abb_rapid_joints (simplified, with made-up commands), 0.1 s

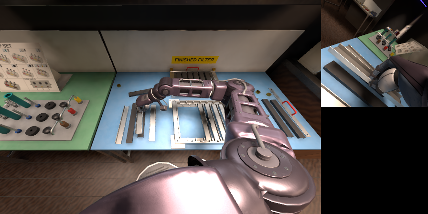R joints 61 49 -78 115 77 -45 -12, 432 -40 93, 4 12 -99, 31 94 13, 0, tips 12 36 103, 20 44 105, 5 44 105, -9 35 48, -18 34 43. Torso joints 666. Base. Head -20 56. Camera 118 -27 575, 53 -19 -83, -34 -94 0
MoveAbsJ [61.2,49.2,-77.9,114.8,76.9,-45.0,-11.6], v10, fine, tool0;
g_MoveTo 0.0;
Set_thumb [12.3,36.2,103.3];
Set_index [20.1,43.7,105.2];
Set_middle [5.0,44.2,105.1];
Set_ring [-8.7,34.6,47.6];
Set_little [-18.1,34.4,43.3];
Set_torso [665.7];
Set_base [0.0,0.0,0.0];
Set_head [-20.0,55.9];

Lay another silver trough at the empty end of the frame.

MoveAbsJ [57.8,60.5,-76.4,118.6,86.4,-41.2,-23.9], v500, fine, tool0;
Set_thumb [18.8,71.5,78.5];
Set_index [14.6,24.1,94.1];
Set_middle [3.0,24.1,91.8];
Set_ring [-8.4,34.3,48.1];
Set_little [-17.7,34.4,43.2];
Set_base [0.0,0.1,0.0];
Set_head [-19.9,55.9];
